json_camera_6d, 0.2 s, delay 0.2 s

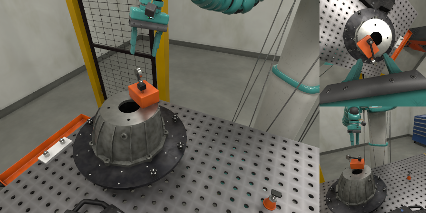R -52 -180 632, -20 83 52, -95 -3 -32, 61. Camera 731, -4 -78 -62
{"arm": {"position": [-0.052, -0.180, 0.632], "rotation": [0.253, 0.560, -0.789, -0.946, -0.027, -0.322], "gripper": 0.061}}

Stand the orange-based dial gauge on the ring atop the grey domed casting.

{"arm": {"position": [-0.048, -0.219, 0.604], "rotation": [0.253, 0.559, -0.789, -0.947, -0.023, -0.320], "gripper": 0.110}}
